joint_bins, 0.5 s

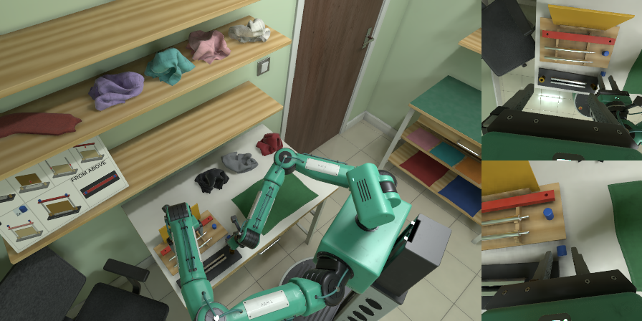R joints 90 -13 -109 89 59 -87 119, 520 189 39, 55 -10 -83, -18 -98 0, 39. L joints 127 57 -121 98 109 -88 19, 581 381 255, 0 1 -100, -29 -96 -1, 110. Torso joints 538. Base. Camera 84 673 1405, 39 -50 -77, -80 -60 -1

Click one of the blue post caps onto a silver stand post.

125 127 122 124 126 134 129 90 129 128 128 128 129 127 128 255 126 128 128 128
